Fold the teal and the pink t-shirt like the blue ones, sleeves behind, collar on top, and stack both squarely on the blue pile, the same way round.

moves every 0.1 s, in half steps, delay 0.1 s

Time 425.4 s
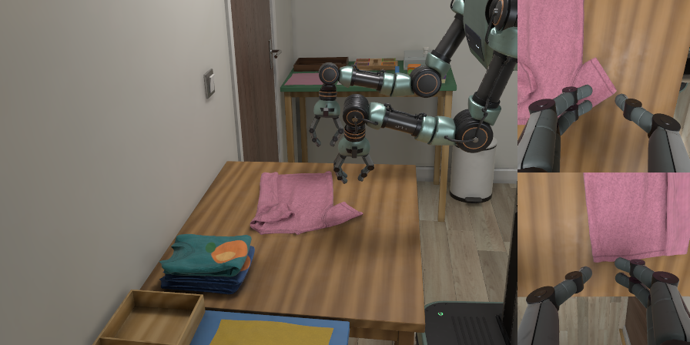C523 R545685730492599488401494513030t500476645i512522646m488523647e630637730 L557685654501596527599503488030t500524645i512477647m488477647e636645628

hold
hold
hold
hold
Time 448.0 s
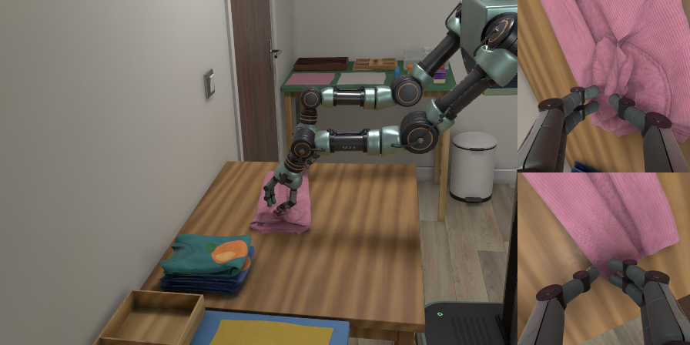C523 R528703730486599490419494558011t500485645i512513646m488514647e617643731 L501704657461590522572544447012t500516646i512486647m488486647e602643629

R504500495501508498500 L493496496487520517500
R504500495499506498500 L493498494487520515500
R504500495499508498500 L493496494487522515500
R503502497500508500500 L493498496487522515500
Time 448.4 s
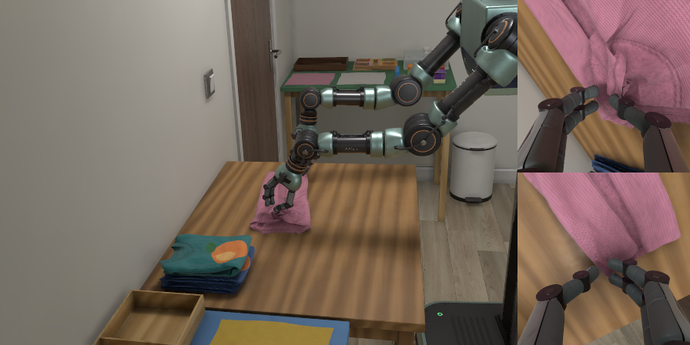C523 R528704729487599491423496563011t500485645i512513646m488514647e616643730 L499704656454586520556546431012t500515646i512486647m488486647e604645629

R505504497501508498500 L493498496487520517500
R504504499499508498500 L492498498487520517500
R502504499499508498500 L494500500487520515500
R502514499 L491508502491514510500
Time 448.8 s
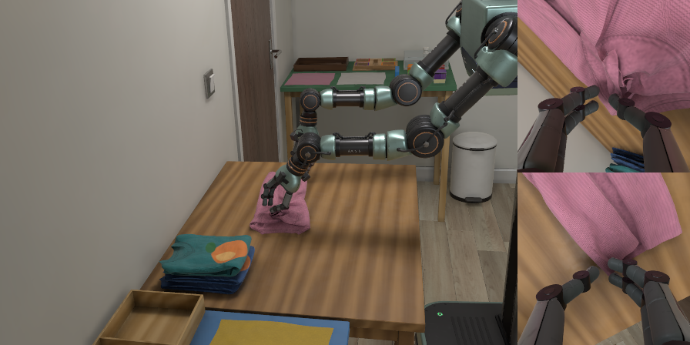C523 R529705729488599491427497568011t500485645i512513646m488514647e616642730 L497704655447583519540544420012t500515646i512486647m488486647e606646629

R502522499 L491520502496506505500
R502526501 L492524500
R502522501 L496526499
R502518501 L498520499
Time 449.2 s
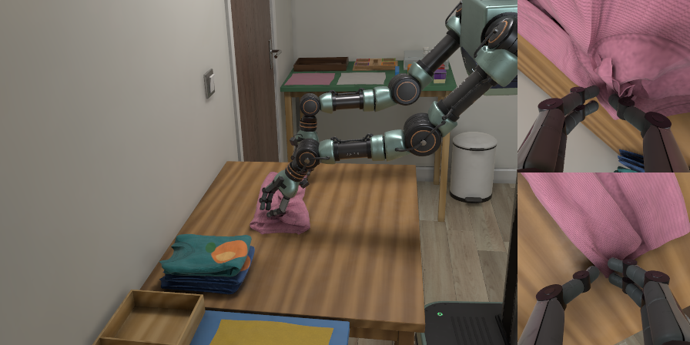C523 R529710729488599491427498568011t500485645i512513646m488514647e615642730 L495709655446582519537543418012t500515646i512486647m488486647e603644629

R504512499 L500514500
R504506499
R502502499
Lt500503501
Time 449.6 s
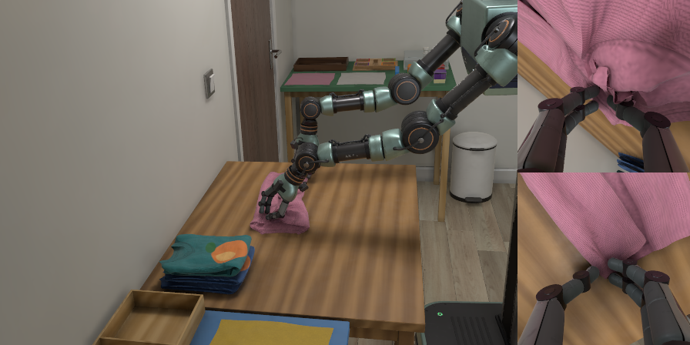C523 R529712729488599491427497568011t500485645i512513646m488514647e615642731 L494711655446582519537543418009t500513645i512486647m488486647e602643629

Lt500504501
hold
R502494501 Lt500505502
R504488501
R506480502 Lt500505502
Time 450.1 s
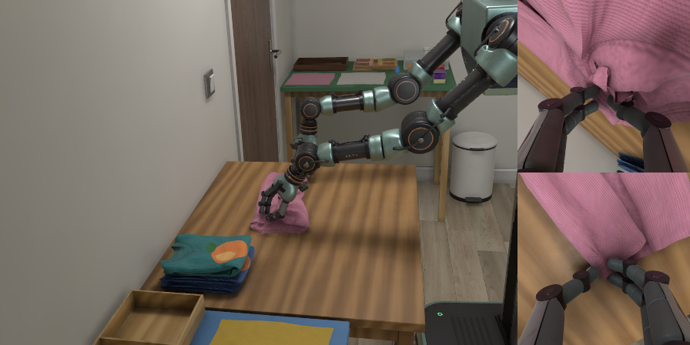C523 R529712729488599491427497568011t500485645i512513646m488514647e615642731 L494711655446582519537543418010t500513645i512486647m488486647e602643629

R506474500 Lt500505502
R498478493 Lt500505502
R488484484500496500500 Lt500506502
R483494480502494501500
